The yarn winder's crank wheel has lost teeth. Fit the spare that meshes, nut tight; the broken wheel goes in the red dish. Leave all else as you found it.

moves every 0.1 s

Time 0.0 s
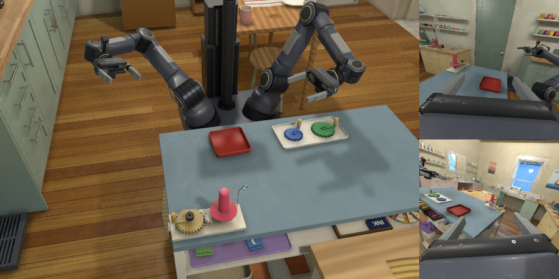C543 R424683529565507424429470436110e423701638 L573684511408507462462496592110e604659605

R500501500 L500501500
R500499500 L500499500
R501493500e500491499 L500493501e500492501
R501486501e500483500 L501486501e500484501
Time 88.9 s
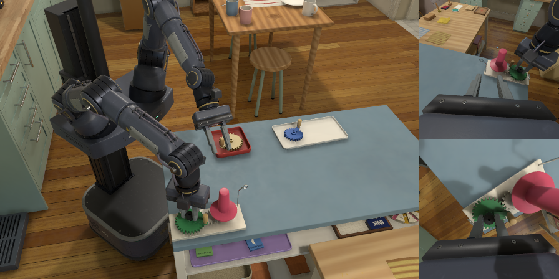C543 R482722408499600500591500459025e426649459 L507692445527561426406500465035e459622551

R502502501501556499500
R502501501501556500500
R502501501500556500500
R502501501500555500500
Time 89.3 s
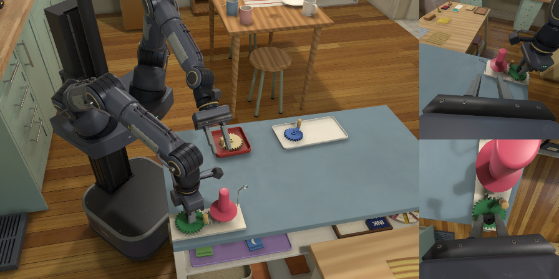C543 R482722408500600500541500409025e429649462 L507692445527561426406500465035e459622551

R502502501500555500500
R502502501500555500500
R502502501500551500510
R502502500500533500500
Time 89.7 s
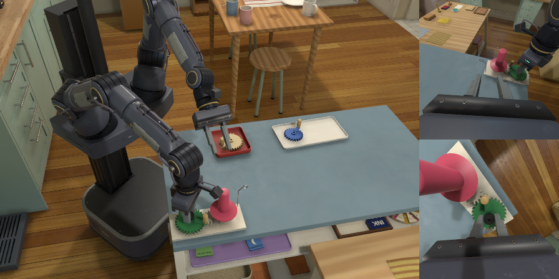C543 R482722408499600500454500411025e431649465 L507692445527561426406500465035e459622551

hold
R502501500500502500500
hold
hold
R501501500
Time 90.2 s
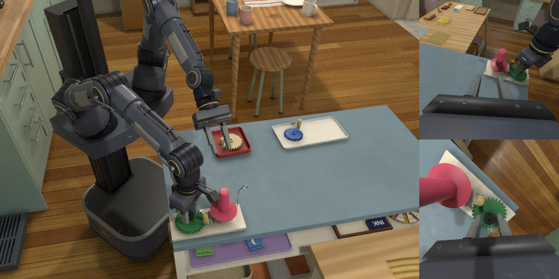C543 R482722408500600500445500416035e432649465 L507692445527561426406500465035e459622551

hold
hold
hold
R502501500500477500500
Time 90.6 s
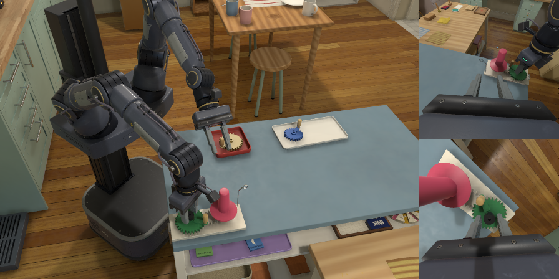C543 R482722408500600500445500416035e431649465 L507692445527561426406500465035e459622551

R502501500500455500500e488498490
R501501500500446500500
R501501499500445500500
R502501500500444500500
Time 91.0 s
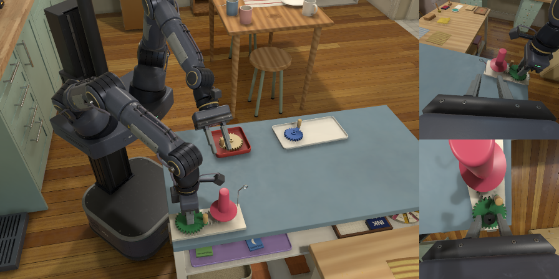C543 R482722408500600500524500403035e428649462 L507692445527561426406500465035e459622551

R502502500500444500500
R502501500500444501500
R501501499500445501500
R502501500500445500500
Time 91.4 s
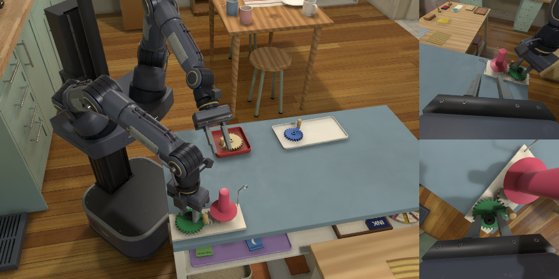C543 R482722408500600500582501443035e426650460 L507692445527561426406500465035e459622551

R502501500500445500500
R502501500499446500500
R502501500500445500500
R501501500500445500500
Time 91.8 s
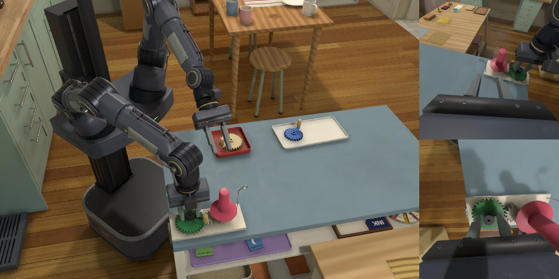C543 R482722408500600500595500531035e424650457 L507692445527561426406500465035e459622551

R501502499500446501500
R502501500499445501500
R502501500500445500500
R501501500500444500500
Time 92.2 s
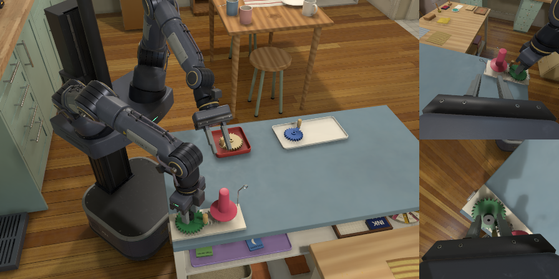C543 R482722408500600500543500590035e422651455 L507692445527561426406500465035e459622551

R501502500500445500500
R502501500499445500500
R502501500499446501500
R502501500500444501500
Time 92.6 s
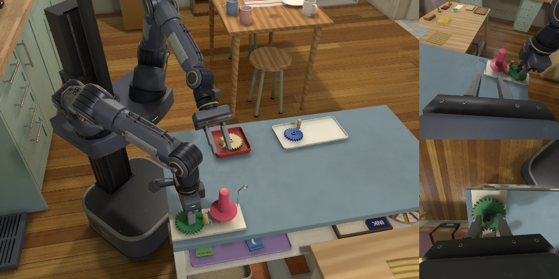C543 R482722408500600500473500596035e421652453 L507692445527561426406500465035e459622551

R502501500500445500500
R501501500500446500500
R501501500500449500500
R502502500500468500500e492503492
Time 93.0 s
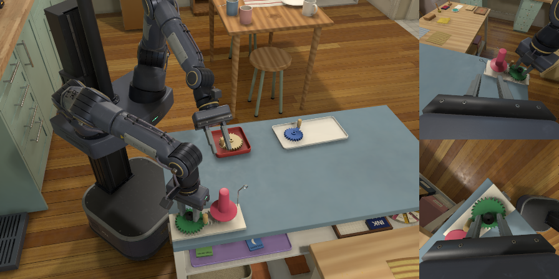C543 R482722408500600500409500542035e419654452 L507692445527561426406500465035e459622551

hold
hold
R502501500499500500465
hold
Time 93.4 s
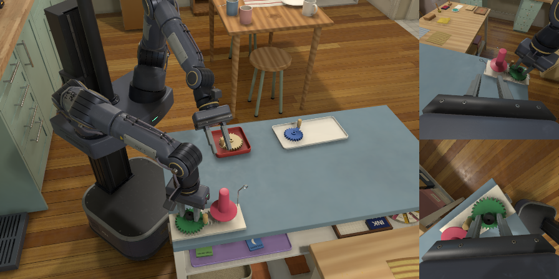C543 R482723408500600500408500538035e419654451 L507692445527561426406500465035e459622551

hold
hold
hold
hold
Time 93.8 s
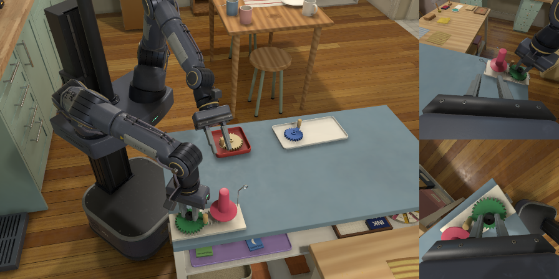C543 R482723408500600500408500539025e418654451 L507692445527561426406500465035e459622551

hold
hold
R501501500501523501500
R501501500501545500500
R501501500501554500500
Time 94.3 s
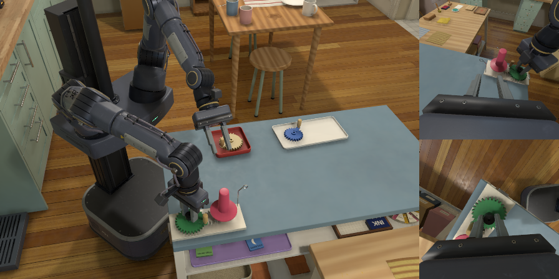C543 R482723408500600500432500573025e419654452 L507692445527561426406500465035e459622551

R501501500501555501500
R501501500500555500500
R501501500501554500500
R501501501501555500500
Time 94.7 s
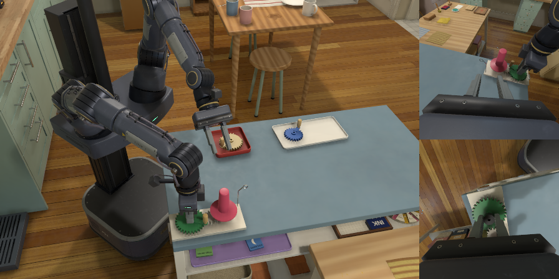C543 R482723408500600500507500600025e421652454 L507692445527561426406500465035e459622551

R501501501501554500500
R501501501501555500500
R501501501501555500500
R501501501501555500500
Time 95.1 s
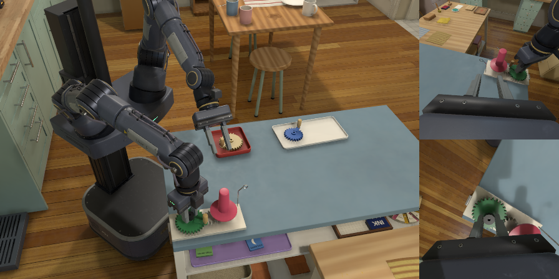C543 R482723408500600499570501571025e423651456 L507692445527561426406500465035e459622551

R501501501501555500500
R501501501501555499500
R501501501501556499500
R501501501501555499500e497496500
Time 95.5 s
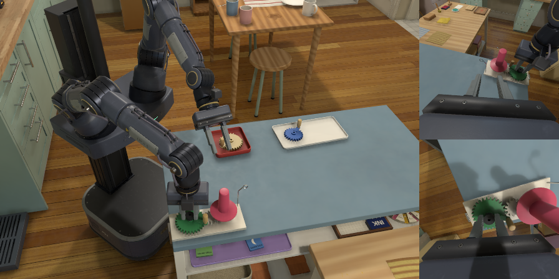C543 R482723408500600499599500488025e425650459 L507692445527561426406500465035e459622551

R501501502501555499500
R502501501501555499500
R502501501501555500500
R502501501500555500500
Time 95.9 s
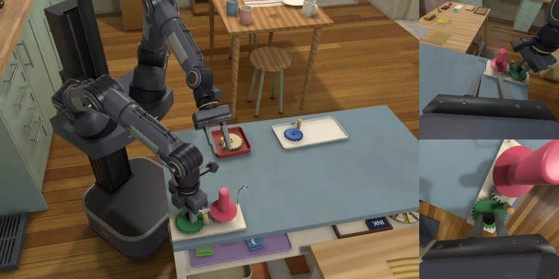C543 R482723408500600500559500419025e427650460 L507692445527561426406500465035e459622551

R502501501500555500500
R502501501500556500500
R502501501500556500500
R502501501500555499500
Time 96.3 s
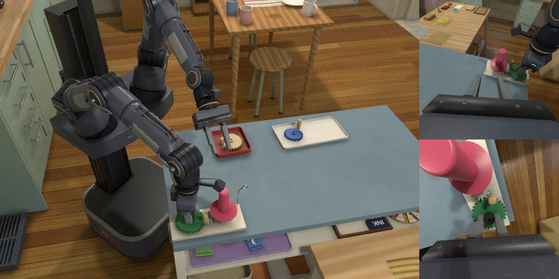C543 R482723408499600500481500402025e430649463 L507692445527561426406500465035e459622551

R502501501500551499510
R502501500500532500500
R502501500500512500500
hold
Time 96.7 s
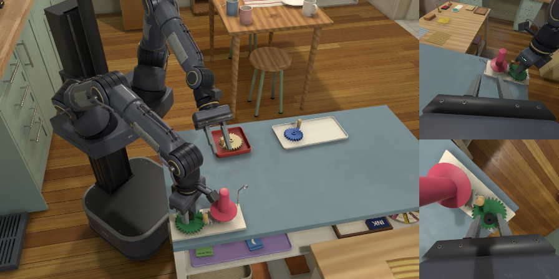C543 R482723408500600500445500416035e431649465 L507692445527561426406500465035e459622551

hold
hold
R502501500500477500500
R502501500500455500500
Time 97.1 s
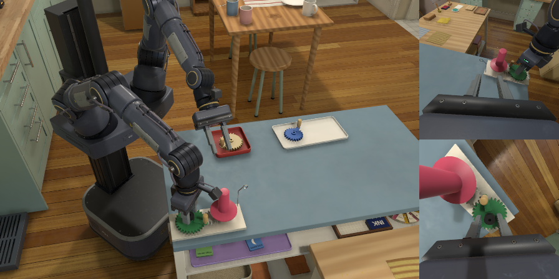C543 R482723408500600500466500406035e431649464 L507692445527561426406500465035e459622551

R501501500500446501500
R501501500500446501500
R502501500500444500500
R501501499500444500500
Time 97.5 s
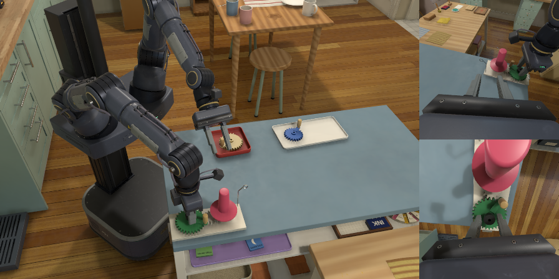C543 R482723408500600500535500406035e428649462 L507692445527561426406500465035e459622551

R502501500500445500500
R502501500500444501500
R501501500500445501500
R502502500500445500500
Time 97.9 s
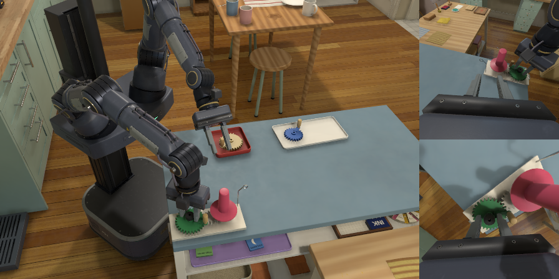C543 R482723408500600500596501471035e426650459 L507692445527561426406500465035e459622551

R502501500500446500500
R502501500500444500500e488501490
R502501500500444500500
R501501499499445500500
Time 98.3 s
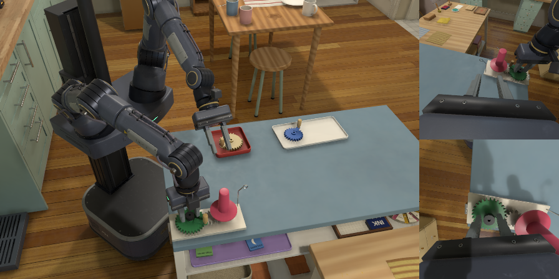C543 R482723408500600500587500550035e424651456 L507692445527561426406500465035e459622551

R502501500499445500500
R501501500500445501500
R501501500500444501500
R502501500500445500500
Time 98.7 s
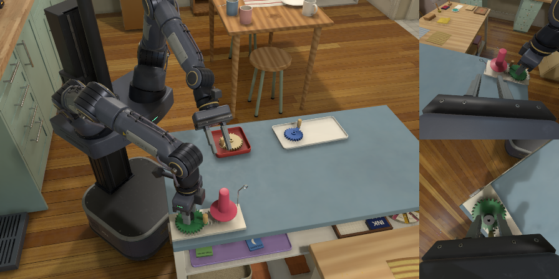C543 R482723408500600500533500594035e422652455 L507692445527561426406500465035e459622551

R502501500500444500500
R502502500500444500500
R502502500499444500500
R501501500499446501500
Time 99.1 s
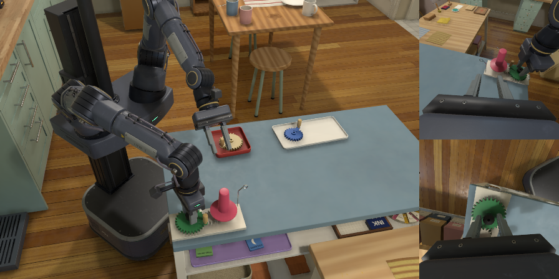C543 R482723408500600500445500583035e420653453 L507692445527561426406500465035e459622551

R501500500500445501500
R502501500500444500500
R502502500500445500500
R502501500500449500500
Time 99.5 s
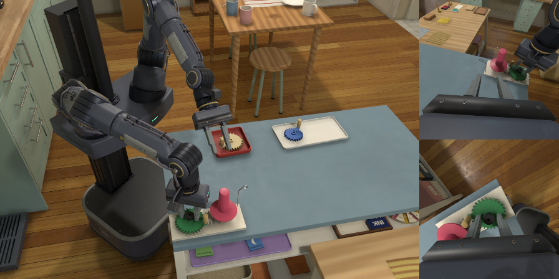C543 R482723408500600500401500517035e419654451 L507692445527561426406500465035e459622551

R502501500500467500500
hold
hold
R502501500500500500465
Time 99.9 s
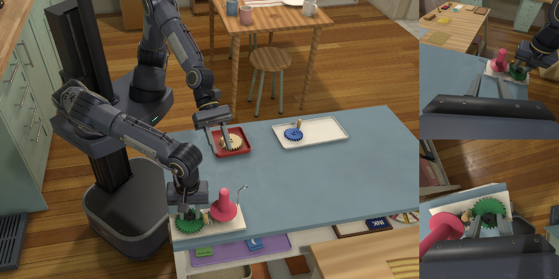C543 R482723408500600500400500498035e418655450 L507692445527561426406500465035e459622551

hold
hold
hold
hold
hold
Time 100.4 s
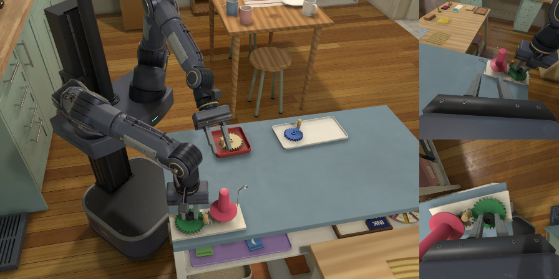C543 R482723408500600500400500498025e418655450 L507692445527561426406500465035e459622551

R501502500500521500500
R501502500500543500500e496496499
R501502500500551500500
R501502500500551500500
